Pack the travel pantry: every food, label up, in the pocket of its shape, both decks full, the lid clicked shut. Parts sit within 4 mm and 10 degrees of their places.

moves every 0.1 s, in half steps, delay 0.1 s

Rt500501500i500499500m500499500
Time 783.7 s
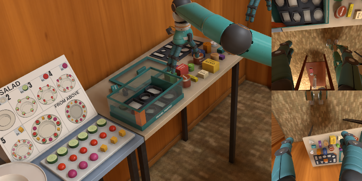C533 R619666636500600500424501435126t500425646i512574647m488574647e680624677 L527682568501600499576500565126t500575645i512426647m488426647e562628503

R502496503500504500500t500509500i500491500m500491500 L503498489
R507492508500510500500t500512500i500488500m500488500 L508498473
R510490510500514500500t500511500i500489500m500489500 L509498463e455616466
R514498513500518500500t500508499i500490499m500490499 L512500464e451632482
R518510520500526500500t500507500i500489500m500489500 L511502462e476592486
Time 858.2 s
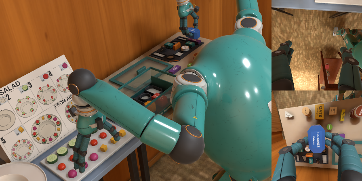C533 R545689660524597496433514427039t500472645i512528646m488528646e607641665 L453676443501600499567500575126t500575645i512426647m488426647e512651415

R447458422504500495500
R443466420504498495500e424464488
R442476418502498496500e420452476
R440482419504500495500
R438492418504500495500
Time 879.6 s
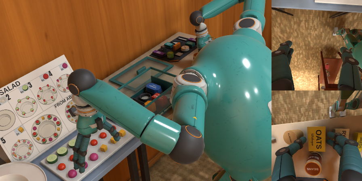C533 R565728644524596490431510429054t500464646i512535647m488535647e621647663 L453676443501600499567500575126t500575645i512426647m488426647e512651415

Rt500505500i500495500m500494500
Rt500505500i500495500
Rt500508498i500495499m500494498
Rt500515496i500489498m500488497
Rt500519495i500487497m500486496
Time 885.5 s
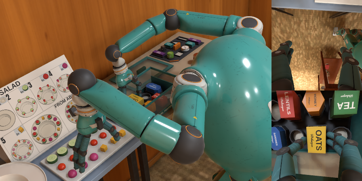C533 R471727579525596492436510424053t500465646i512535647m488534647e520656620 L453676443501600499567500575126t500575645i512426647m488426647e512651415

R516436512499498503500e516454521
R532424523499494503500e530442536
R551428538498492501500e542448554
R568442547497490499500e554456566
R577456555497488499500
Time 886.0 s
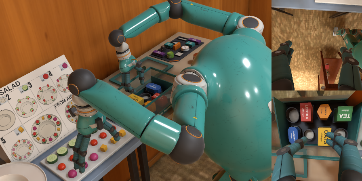C533 R478711584524597492439509422051t500465646i512534647m488534647e527645629 L453676443501600500567500575126t500575645i512426647m488426647e512651415

R582468559500486500500
R585478560500486500500
R586486559497486499500e579482563
R587492561497486499500
R586494562498486501500
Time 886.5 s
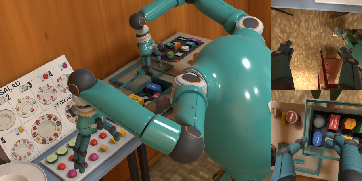C533 R500703600524597494449507414051t500465646i512534647m488534647e547638648 L453676443501600500567500575126t500575645i512426647m488426647e512651415

R586498562499486498500
R587502561499486498500e594502544
R585504560497486499500e599498536
R586506562497486499500
R587510561499486498500
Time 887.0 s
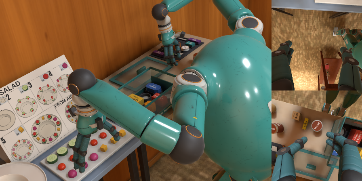C533 R524702617523597495461505408051t500465646i512534647m488534647e573637661 L453676443501600500567500575126t500575645i512426647m488426647e513651415

R586510559500486500500
R585512560500486500500
R586516562499486498500
R586518562499486498500
R586518559497486499500
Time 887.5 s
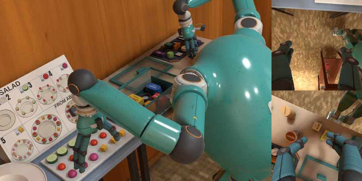C533 R548706634524597496473503404051t500465646i512534647m488534647e603641665 L453676443501600500567499575126t500575645i512426647m488426647e512651415

R586522559498486501500
R585526560500486500500
R580528556499486498500
R572530551499488498500
R554530538500492500500
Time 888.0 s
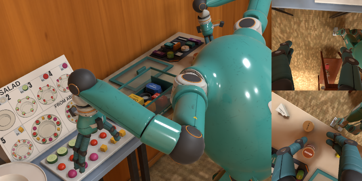C533 R571713651524597497486500401051t500465646i512534647m488534647e631644658 L453676443501600500567500575126t500575645i512426647m488426647e512651415

R533528522500494500500
R515516510
R505504504
R500500500
hold
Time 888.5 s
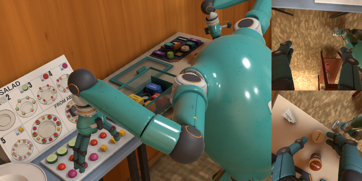C533 R579718657524597498491500400051t500465646i512534647m488534647e638645653 L453676443501600500567500575126t500575645i512426647m488426647e512651415

R499502498
R498514497
R499528494499500498500
R500534496
R499532498t500504500i500496500m500495500
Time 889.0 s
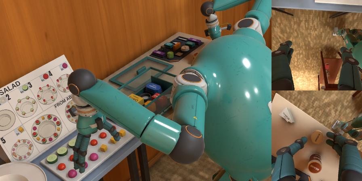C533 R579721656524597498491500400051t500465646i512534647m488534647e637645654 L453676443501600499567500575126t500575645i512426647m488426647e512651415

R499524498t500510500i500489500m500494500
R500516500t500505500
R500508500t500506500i500495500m500494500
Rt500501500m500497500
Rt500508498i500496499m500495499
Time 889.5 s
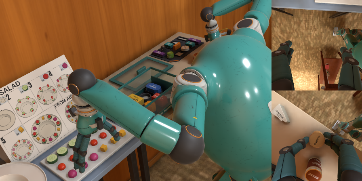C533 R579727656525597497491500400038t500472646i512526647m488528647e635646656 L453676443501600499567500575126t500575645i512426647m488426647e512651415

Rt500512497i500492498m500493498
Rt500514496i500490497m500491497
Ri500489497m500490497
R500498500t500511497i500490498
R501482497498498501500m500491498
R499462494i500491498
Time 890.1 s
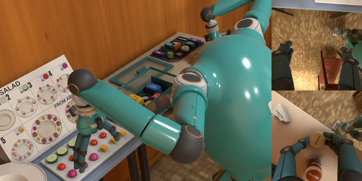C533 R579727656524597498491500400034t500474645i512525646m488526647e635646656 L453676443501600499567500575126t500575645i512426647m488426647e512651415

R486442476500490500500m500492498
R469430458500480500500
R452434444500472500500
R441444439499466498500t500512496i500490497m500491497e431484532
R436454440499464498500
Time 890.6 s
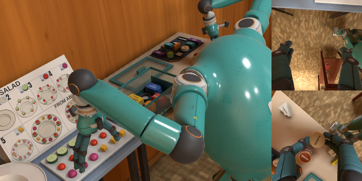C533 R573712647524597501505500400034t500474645i512525647m488526647e633644657 L453676443501600499567500575126t500575645i512426647m488426647e512651415

R433460442500464500500
R433468442498464501500
R432472444498464501500t500513496m500490498
R432476444500464500500i500489497
R432478444500464500500e392476499
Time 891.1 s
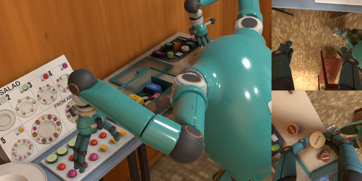C533 R555701631523597510539500408034t500474645i512525647m488526646e606639664 L453676443501600499567500575126t500575645i512426647m488426647e512651415

R431482447498464501500e398478491
R431484447498464501500e399484484
R431488447498464501500e402492482
R430488450500464500500e408490476
R429492451500464500500e411490468
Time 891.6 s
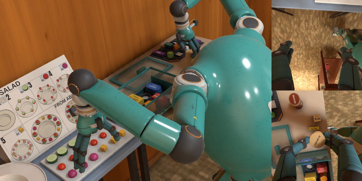C533 R536696617518597517568500427034t500474645i512525647m488526647e577634661 L453676443501600499567500575126t500575645i512426647m488426647e512651415

R429496451498464501500
R429500451499464503500
R430502453501464502500
R429506455501464502500
R427510456498464501500e436508456
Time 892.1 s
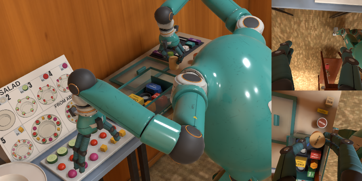C533 R516696603512597523589500455034t500474645i512525647m488526647e553634651 L453676443501600499567500575126t500575645i512426647m488426647e512651415

R425516457498464501500
R425524460501464502500
R425536464501464502500
R425550469499466503500
R433564483499472503500
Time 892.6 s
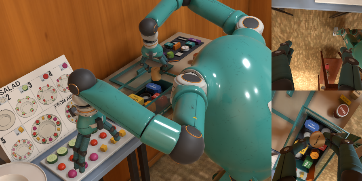C533 R495702591504597525599499488034t500474645i512525647m488526647e536639638 L453676443501600499567500575126t500575645i512426647m488426647e512651415

R447574496501480502500e470542480
R465564504501488502500e483534491
R482546508e493526499
R492524507498498501500e499514503
R499508503
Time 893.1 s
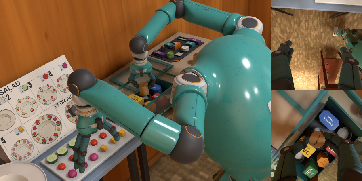C533 R482718590499597526600500505034t500474645i512525647m488526647e529649633 L453676443501600500567500575126t500575645i512426647m488426647e512651415

hold
hold
R501500502
R502502503
R503506505
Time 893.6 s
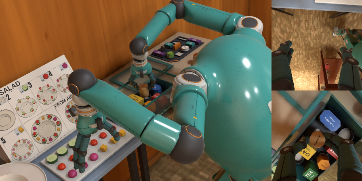C533 R482719590498597525600500505034t500474645i512525647m488526647e529650634 L453676443501600499567500575126t500575645i512426647m488426647e512651415

R504508507
R502510503
R501510502
R500510500
R500510500
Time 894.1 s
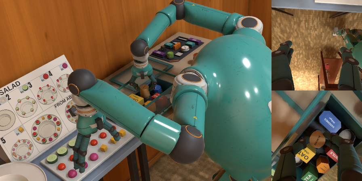C533 R483722591499597525600500505034t500474645i512525647m488526647e529651635 L453676443501600499567500575126t500575645i512426647m488426647e512651415

R500512500
R501512502
R501510502
R500510500
R499510498t500507498i500494499m500495499
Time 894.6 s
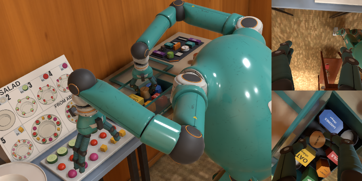C533 R483725592499597525600500505034t500474645i512525647m488526647e529653635 L453676443501600499567500575126t500575645i512426647m488426647e512651415

R500506500t500501500i500499500m500499500
Rt500499500i500501500m500501500
Rt500497500i500503500m500503500
Rt500497500i500504500m500504500
Rt500497500
Ri500503500
Rt500498500
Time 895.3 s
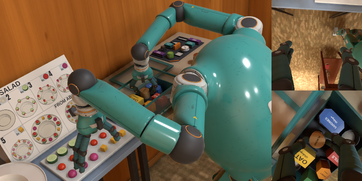C533 R483726591499597525600500505043t500470646i512529647m488530647e529654635 L453676443501600499567500575126t500575645i512426647m488426647e512651415

hold
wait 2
R500480500
R503458501502502499500t500496500i500504500m500504500
R517436506500510500500t500492500i500508500m500508500
R533424514499518498500e527452519
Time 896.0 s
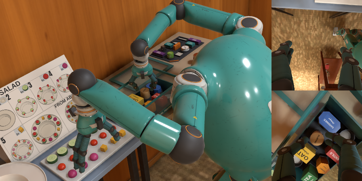C533 R484720592499597525600500503047t500467646i512532647m488532647e529651635 L453676443501600499567500575126t500575645i512426647m488426647e512651415

R548428524499528498500e539448528
R560442528497534499500
R565458530497536499500
R565474530499538498500
R565482530499538498500
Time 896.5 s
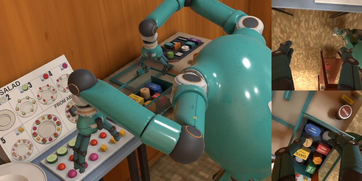C533 R499704599506597523597500475060t500461646i512538647m488538647e540641644 L453676443501600500567500575126t500575645i512426647m488426647e512651415

R565490530497536499500
R565498530497536499500e554490534
R565504530500538500500e555492533
R564514528500538500500e556502535
R564528528497536499500e557508532
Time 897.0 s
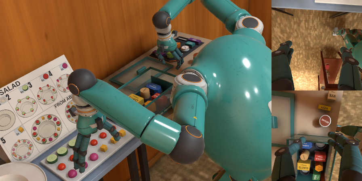C533 R517702607512598518582501442060t500461645i512538647m488538647e555638654 L453676443501600500567500575126t500575645i512426647m488426647e512651415

R560546528497534499500
R550560524500528500500
R533560514500518500500
R515546506500508500500
R504524502
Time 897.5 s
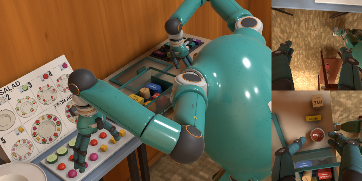C533 R530716613516598513565500424060t500461645i512538647m488538647e567644662 L453676443501600499567500575126t500575645i512426647m488426647e512651415

R500508500
hold
hold
R502514499
R502526499
R502530499
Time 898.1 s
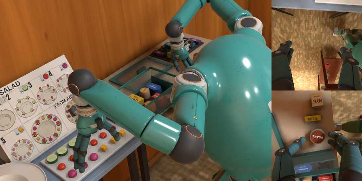C533 R530719613516598513564500424060t500461645i512538647m488538647e567646662 L453676443501600499567500575126t500575645i512426647m488426647e512651415

R502530499t500504500i500496500m500496500
R502524499t500505500i500495500m500490500
R500516500t500505500i500495500m500495500
Rt500505500i500495500m500495500
Rt500505500i500495500m500499500
